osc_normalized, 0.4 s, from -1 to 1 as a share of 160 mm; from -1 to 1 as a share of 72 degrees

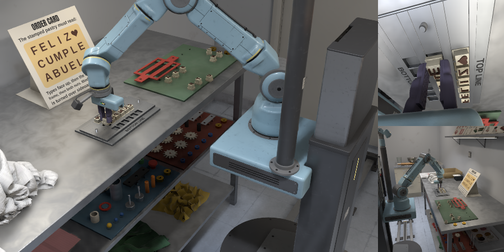R 519 319 895, -1 0 -100, 100 0 -1, 17. Base. Camera -457 1304 1739, 46 -70 -55, -84 -54 -1

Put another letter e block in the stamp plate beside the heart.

[0.002, 0.000, -0.057, 0.000, 0.000, 0.000, 0.72, 0.000, 0.000, 0.000]
